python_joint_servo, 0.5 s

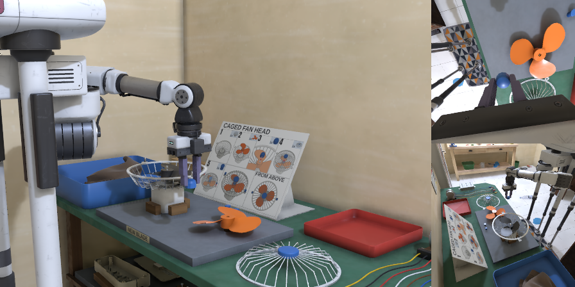R joints -72 107 83 136 74 82 -154, 570 8 194, 1 -1 -100, 100 0 1, 29. Torso joints 667. Base. Camera -232 -1105 530, 61 77 -17, 78 -62 0
arm.servo_j([-1.259, 1.861, 1.457, 2.375, 1.293, 1.425, -2.683])
arm.gripper.move(0.029)
torso.move(0.667)
base.move(0.000, 0.000, 0.000)

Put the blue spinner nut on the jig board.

arm.servo_j([-1.135, 1.727, 1.756, 2.425, 1.615, 1.310, -2.541])
arm.gripper.move(0.000)
torso.move(0.668)
